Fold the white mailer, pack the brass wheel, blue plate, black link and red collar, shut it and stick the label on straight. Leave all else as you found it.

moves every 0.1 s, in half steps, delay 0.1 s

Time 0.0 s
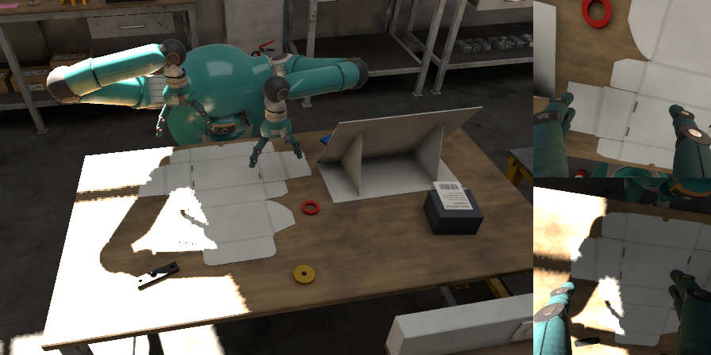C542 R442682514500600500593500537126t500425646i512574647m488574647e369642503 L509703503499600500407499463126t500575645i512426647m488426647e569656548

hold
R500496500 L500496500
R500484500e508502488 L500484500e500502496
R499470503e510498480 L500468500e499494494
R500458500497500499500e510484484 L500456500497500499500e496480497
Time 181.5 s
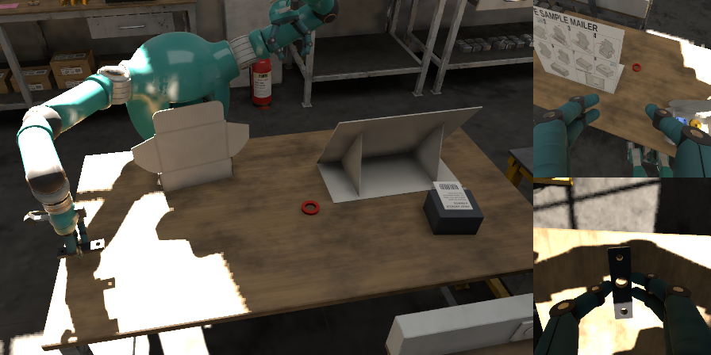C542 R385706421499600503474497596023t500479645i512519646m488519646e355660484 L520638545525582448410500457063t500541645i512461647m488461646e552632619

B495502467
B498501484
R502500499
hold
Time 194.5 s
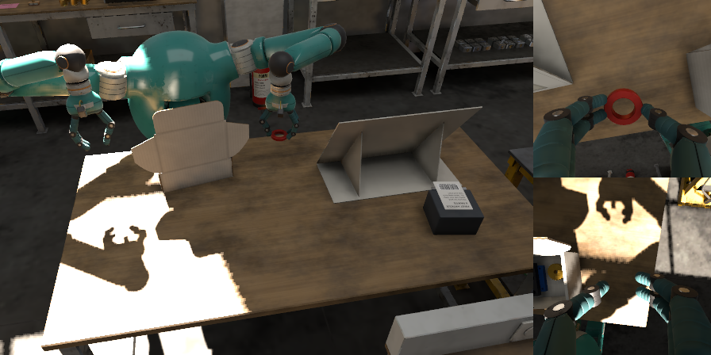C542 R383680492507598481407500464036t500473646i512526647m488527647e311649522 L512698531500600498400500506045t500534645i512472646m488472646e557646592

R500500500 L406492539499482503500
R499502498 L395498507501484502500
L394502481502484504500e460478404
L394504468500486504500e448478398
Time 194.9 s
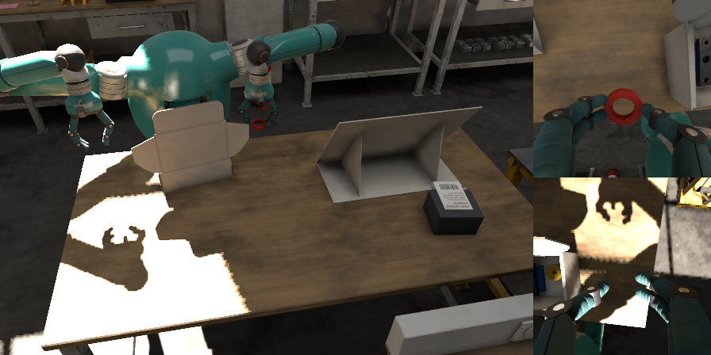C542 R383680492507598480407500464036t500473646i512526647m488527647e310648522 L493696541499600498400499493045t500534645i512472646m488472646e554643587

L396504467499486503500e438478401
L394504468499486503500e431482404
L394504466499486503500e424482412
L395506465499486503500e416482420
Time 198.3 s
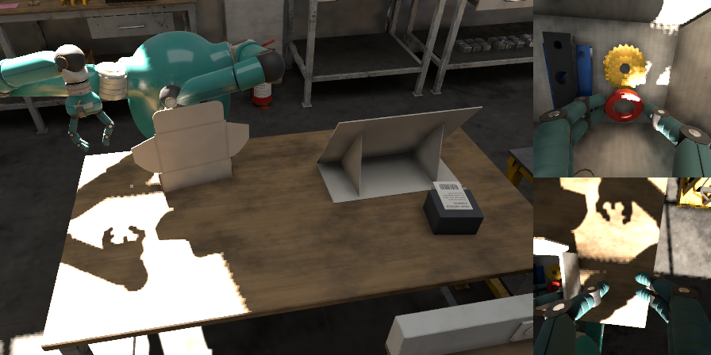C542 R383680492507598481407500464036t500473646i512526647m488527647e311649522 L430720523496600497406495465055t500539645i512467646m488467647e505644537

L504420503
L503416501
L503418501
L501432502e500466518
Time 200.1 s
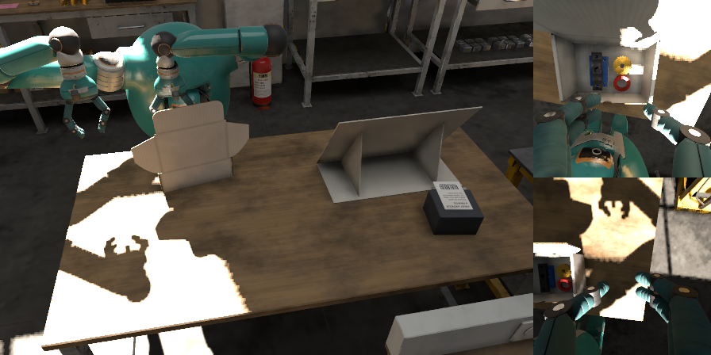C542 R382668492508597479407500464036t500473646i512526647m488527647e311642521 L431680523496600495406495465058t500538645i512463646m488463647e506628544

R498456501e501462502 L498456501e495462513
R500456500e503464501 L500456500498500501500e497462517
R501460502e504470500 L500460500e497468517
R502468499e504476500 L500468500e494474516
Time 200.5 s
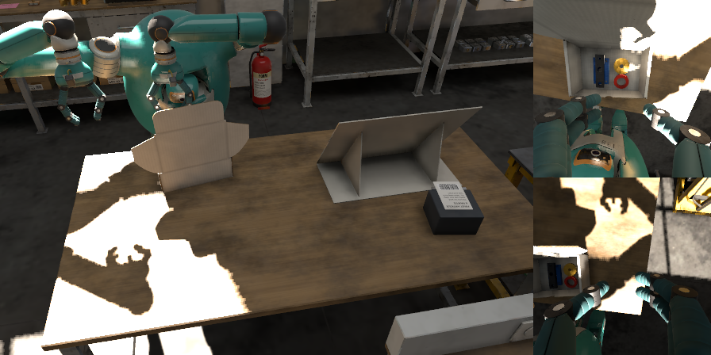C542 R382658493508597479407500464036t500473646i512526647m488527647e312634521 L431671524497600494406495465058t500538645i512463646m488463647e505620546

R501480497e506482499 L501480497503500501500e494482516
R502496495503500501500e506492499 L501494497504500500500e494492516
R502508495504500503500e507504497 L501504497504500500500e498506505
L501506497
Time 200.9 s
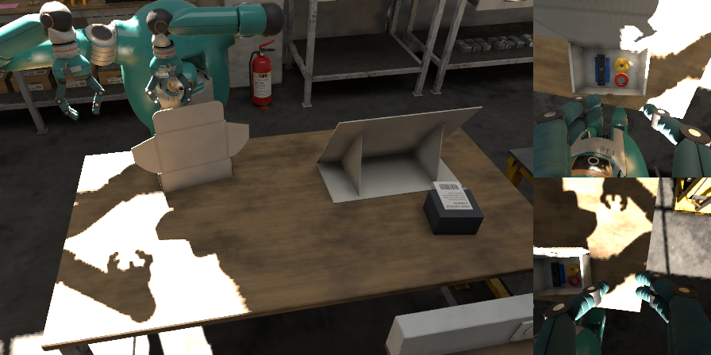C542 R383654492508598480407500464036t500473646i512526647m488527647e313630521 L431667523497600496406495465058t500538645i512463646m488463647e504616550

L502506499501500502500
hold
hold
B496499500
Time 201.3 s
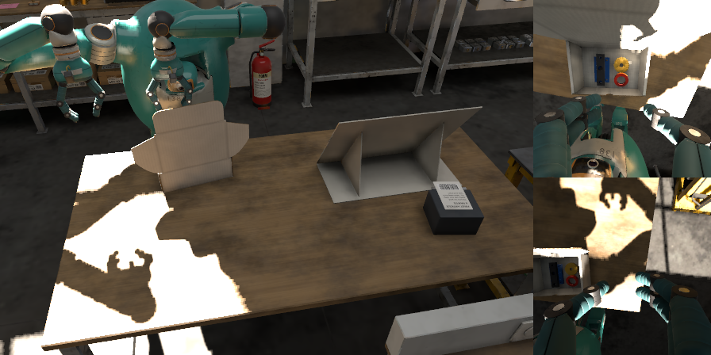C542 R383655492507598481407500464036t500473646i512526647m488527647e313631521 L431668523495600497406495465058t500538645i512463646m488463647e505617550

B486496500
B472493499
R494496507499500498500 B458490498
R493494510 L493494510 B448487498
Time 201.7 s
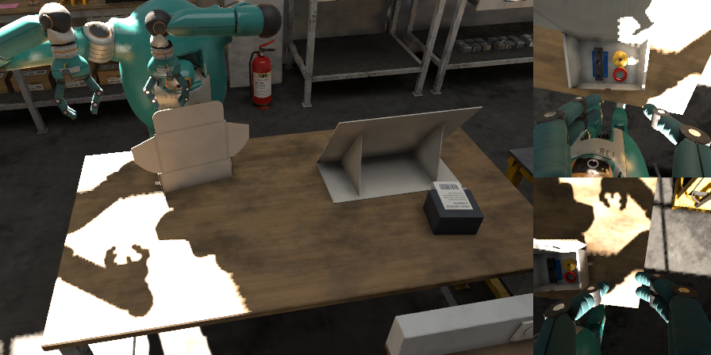C542 R378656497507598481407499464036t500473646i512526647m488527647e310631525 L427668529495600497406495465058t500538645i512463646m488463647e501617554

B443486498
B444487498
B450488498
B461490499
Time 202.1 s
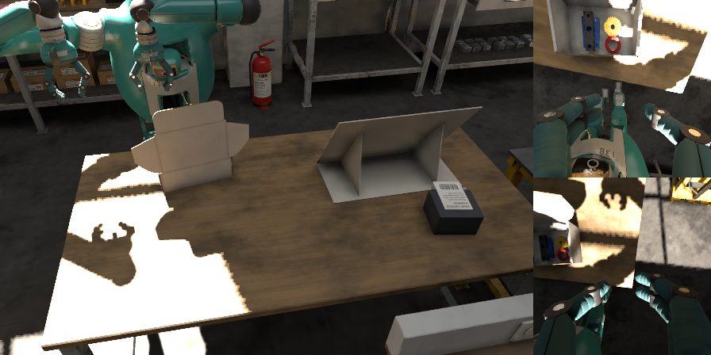C542 R363655519507598480406500465036t500473646i512526647m488527647e296631546 L412668550496600497406495466058t500538645i512463646m488463647e487617574

B474493499
R504502494 B489497499
hold
hold
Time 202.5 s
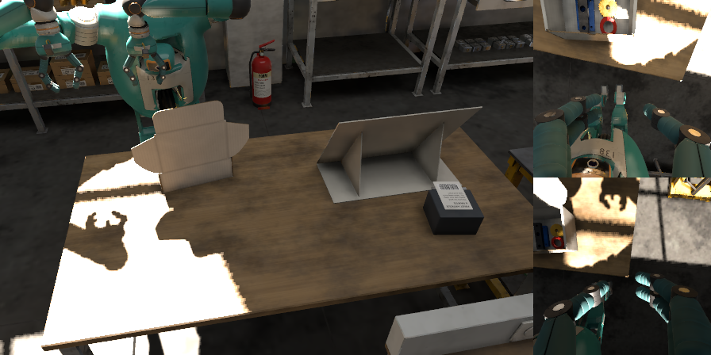C542 R356655528507598480406500465036t500473646i512526647m488527647e288631557 L405668559496600496406495466058t500538645i512463646m488463647e479617584

hold
hold
hold
hold
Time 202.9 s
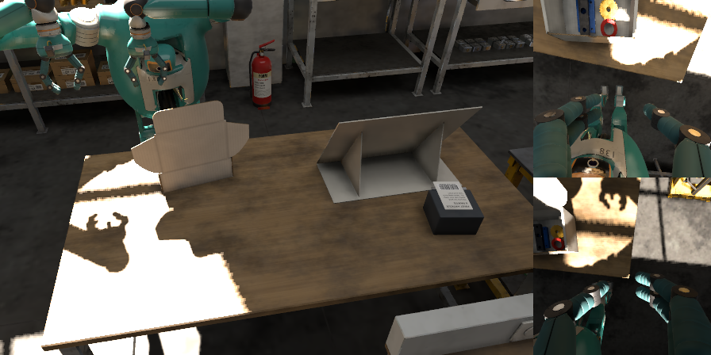C542 R357655527507598480406500465036t500473646i512526647m488527647e288631557 L406668558495600497406495466058t500538645i512463646m488463647e480617583

hold
hold
hold
R519506484498482496500e508498494 L525500488496514500500t500497500i500503501m500503500
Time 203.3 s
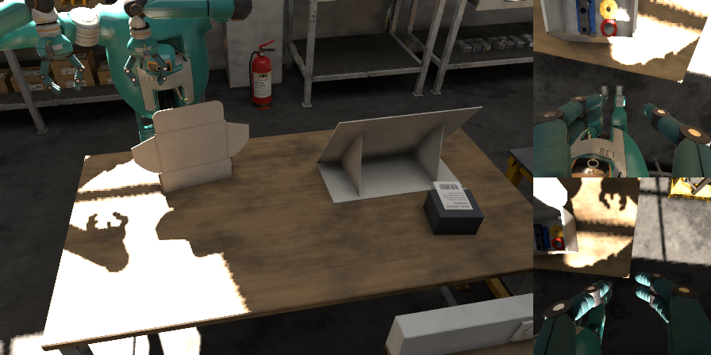C542 R357655527507598481406500465036t500473646i512526647m488527647e288631557 L406668558495600497406495466058t500538645i512463646m488463647e480617584

R541512465496462495500e517504483 L557500471490530502500t500489500i500510501m500511500
R562516449492446493500e530518470 L586502458486544504500t500496500i500503500m500503500
R574516441491436491500 L603502452482554504500t500498500i500502500m500502500
R575518439492434488500 L608500448479558503500t500499500i500501500m500501500
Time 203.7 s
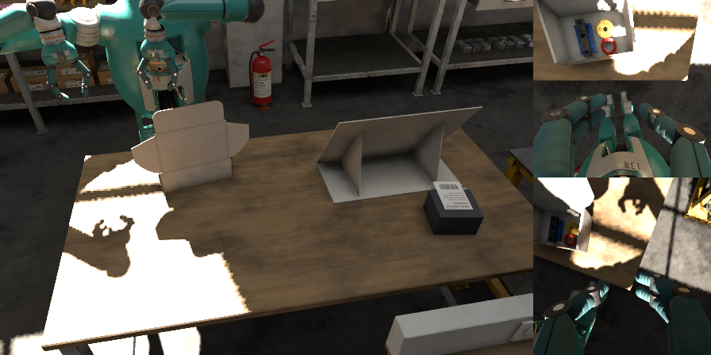C542 R367658519517597481421502438036t500473646i512526647m488527647e292633553 L420668551492599490401491491046t500532645i512469647m488469647e489620587

R575522439492432488500 L610502447481558502500t500492499i500507499m500506499
R574520437490432489500 L610500447481558502500t500497500i500503500m500503500
R576520436489432490500 L610500447481560502500t500497500i500503500m500503500
R577520438490432489500 L612500446479560503500t500492498i500507499m500507499
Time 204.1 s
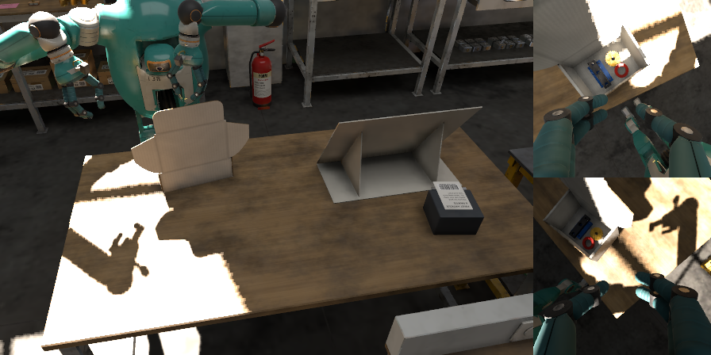C542 R384662505533594488461502408036t500473646i512526647m488527647e303641544 L443668539483597481407490534039t500528645i512472646m488472646e506627596

R577520438490430489500 L611500444479560503500t500498500i500502500m500502500
R576518436490432489500 L609502445479560503500t500493498i500506499m500506499
R572518438489434492500 L609502445479558503500t500504501i500498500m500498500
R560516448491446491500 L609500445479558503500i500498501m500498501
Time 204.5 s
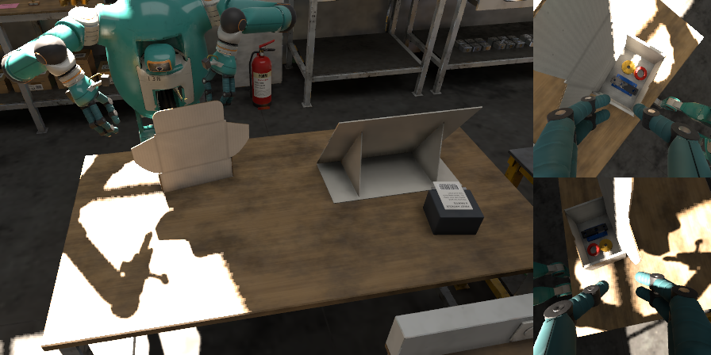C542 R400666492543590503511498401036t500473646i512526647m488527647e322646536 L466668526471593477430496572029t500523644i512477646m488477646e515634604

R545512464493460494500 L603500447481556502500i500497501m500497501
R522506481496478495500 L584500457483546501500
R506500493 L559500470487534500500
L531500486493518499500
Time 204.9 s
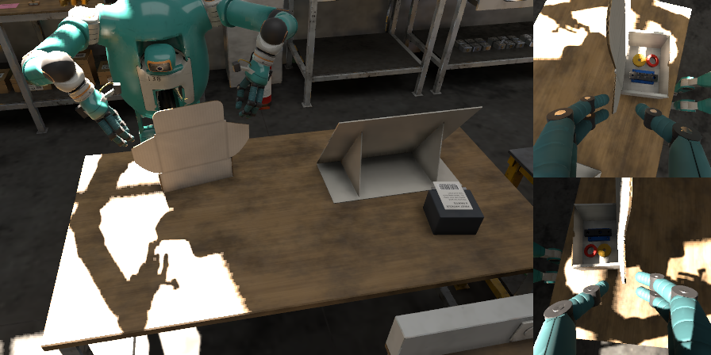C542 R409668485545589511535493407036t500473646i512526647m488527647e338644534 L487668516460589478460505592036t500527645i512474647m488474647e513638601

R498498501498500501500 L508498494497506499500
hold
L500500500
hold
